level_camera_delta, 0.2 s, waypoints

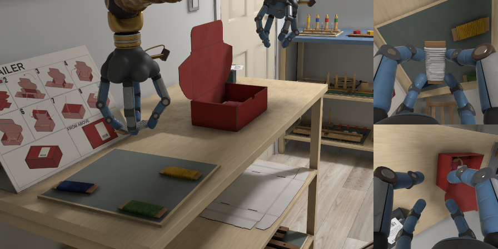R 298 274 1641, -25 82 -51, -89 -41 -21, 66, tips 0 -43 179, 43 -1 179, 0 43 179, -43 0 179. L -139 351 1024, 0 100 0, 100 0 0, 56, tips 0 38 178, 39 -1 178, 1 -38 178, -37 1 178. Base. Camera 485, -2 33 94, 100 5 0

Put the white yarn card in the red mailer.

R501500499500500500499t500500500i500500500m500500500r500500500 L520500565500514500485t500494498i490504496m497509497r509497497 B500500500
